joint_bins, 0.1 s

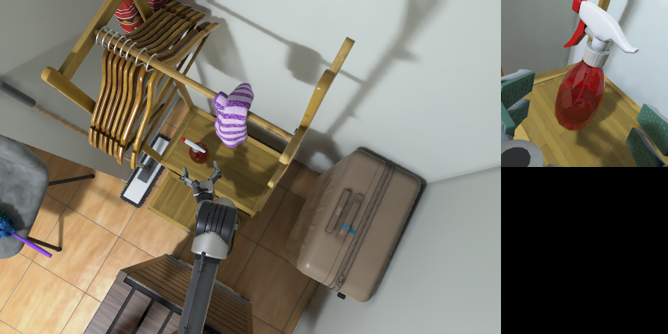R joints -16 83 98 156 64 -1, 817 244 567, 67 58 -46, 66 -75 0, 112. Camera 704 -40 2202, 13 7 -99, 49 -87 1

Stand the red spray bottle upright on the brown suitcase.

126 132 117 129 122 131 255
